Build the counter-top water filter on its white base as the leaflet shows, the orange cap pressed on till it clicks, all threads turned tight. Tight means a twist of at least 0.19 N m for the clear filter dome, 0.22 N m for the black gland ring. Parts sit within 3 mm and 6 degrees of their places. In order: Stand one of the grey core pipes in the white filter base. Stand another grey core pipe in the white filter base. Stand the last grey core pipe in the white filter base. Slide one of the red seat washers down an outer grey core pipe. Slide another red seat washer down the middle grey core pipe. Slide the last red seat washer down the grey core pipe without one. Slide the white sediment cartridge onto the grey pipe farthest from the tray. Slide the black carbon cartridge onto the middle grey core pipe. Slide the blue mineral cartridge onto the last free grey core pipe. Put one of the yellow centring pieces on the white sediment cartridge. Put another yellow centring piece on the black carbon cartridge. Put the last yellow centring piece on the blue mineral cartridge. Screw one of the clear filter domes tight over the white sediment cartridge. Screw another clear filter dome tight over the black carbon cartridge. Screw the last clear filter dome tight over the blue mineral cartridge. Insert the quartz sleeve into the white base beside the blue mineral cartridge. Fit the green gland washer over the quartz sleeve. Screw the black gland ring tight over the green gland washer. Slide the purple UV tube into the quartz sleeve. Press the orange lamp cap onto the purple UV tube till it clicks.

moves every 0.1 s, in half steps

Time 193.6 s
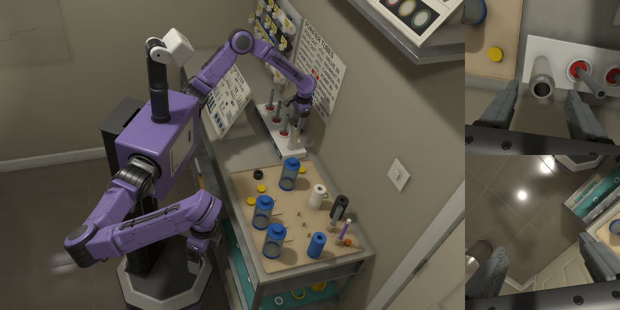C546 R492742389500600500533500594094e418726385 L590789592500600501471499596063e517693598

L539512343
L538520345498500499503
L537526347
L539530347
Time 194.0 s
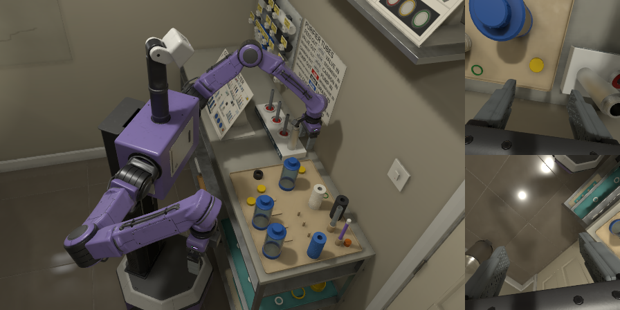C546 R492742389500600500533500594094e418726385 L597792564499600501471498596070e526696581

L539530347e547546413
L540530346
L539530347
L538532351
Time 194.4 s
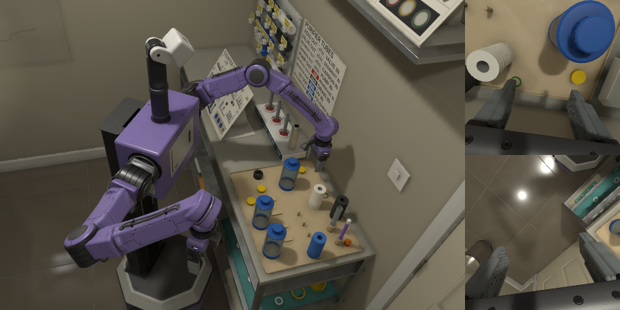C546 R492742389500600500533500594094e418726385 L605798532499600501471498596070e534706564

L534532365
L530532385
L521534422
L513536458
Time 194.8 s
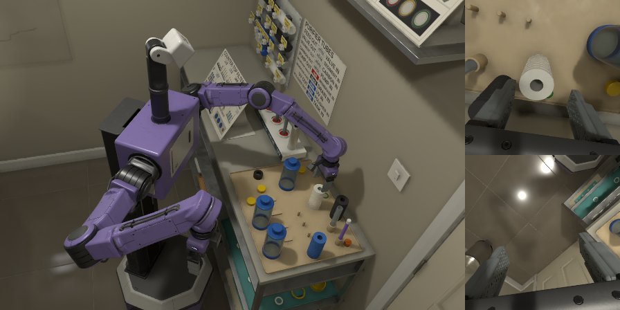C546 R492742389500600500533500594094e417726385 L609805513499600501471498596070e539720549

L507526483
hold
hold
hold
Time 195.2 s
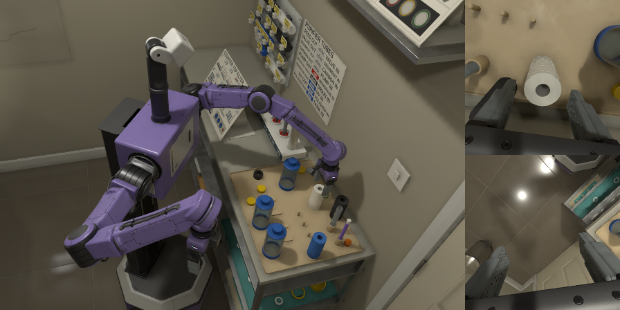C546 R492742389500600500533500594094e418726385 L610807512500600501471499596070e539724547

hold
L501516503
L501532503
L499550502
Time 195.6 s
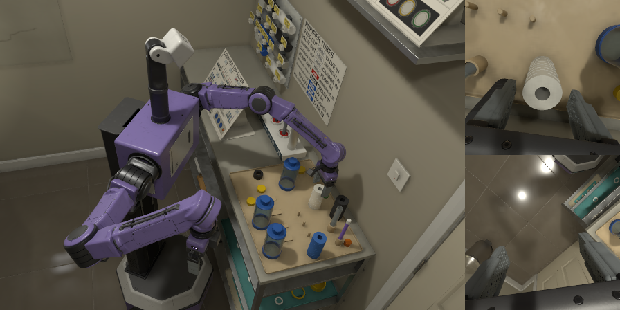C546 R492742389500600500533500594094e418726385 L610810512500600501471499596070e540725547

L500556500
L500552500
L500540500
L500522500
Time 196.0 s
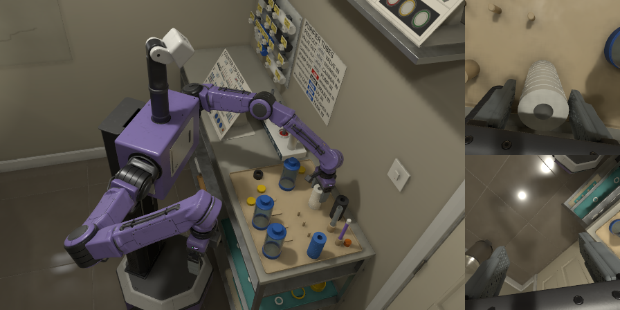C546 R492742389500600500533500594094e418726385 L610819512500600501471499596070e541731546

L499510502
hold
L499500502498500499460
L500500500498500499460
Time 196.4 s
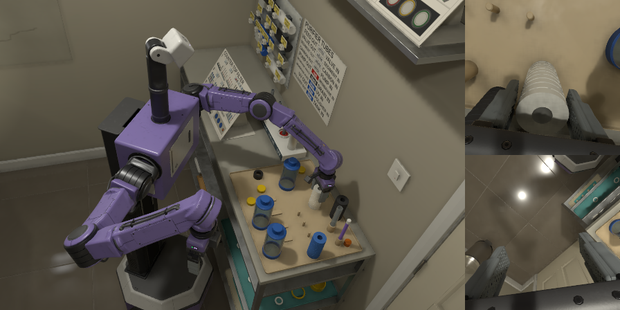C546 R492742389500600500533500594094e418726385 L610820512500600500471500596051e541731546

L500500500500500500460
L500500500500500500490
L500500500500500500490
L500500500500500500490
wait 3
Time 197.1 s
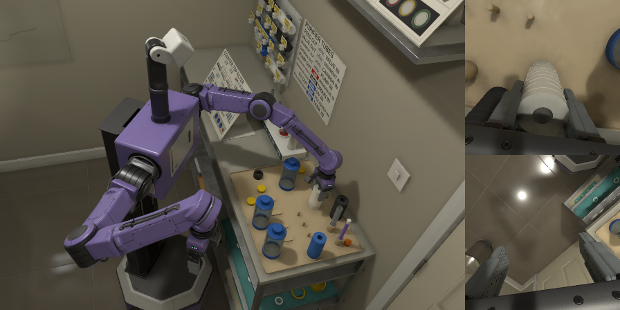C546 R492742389500600500533500594094e418726385 L610820512500600501471499596051e541731546

hold
L499478508
L496456520
L491436548500496500500
L482428575500494500500
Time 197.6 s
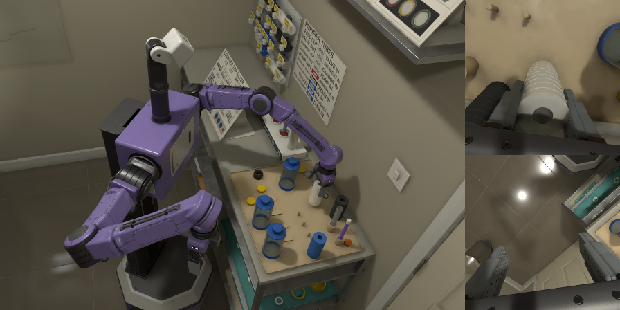C546 R492742389500600500533500594094e418726385 L609814515500600501471500596051e540724549

L474422604500492500500
L471420622500492500500
L469420632501490503500e464412593
L468420634501490503500
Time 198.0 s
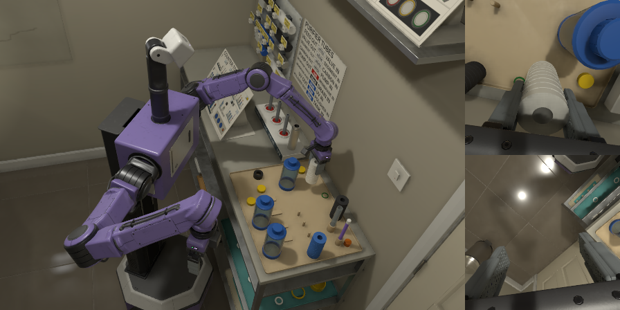C546 R492742389500600500533500594094e418726385 L604800536501600500466500594051e535706563

L469420632501490503500
L469422632501490503500
L468422634501490503500
L468420634502490501500
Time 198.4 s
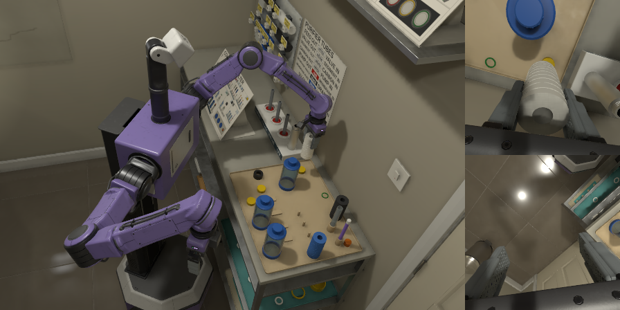C546 R492742389500600500533500594094e418726385 L599785560501600500460500592051e525694579

L468420634502492501500
L468424634502490501500
L468432634501490503500e446482568
L470444637501490503500
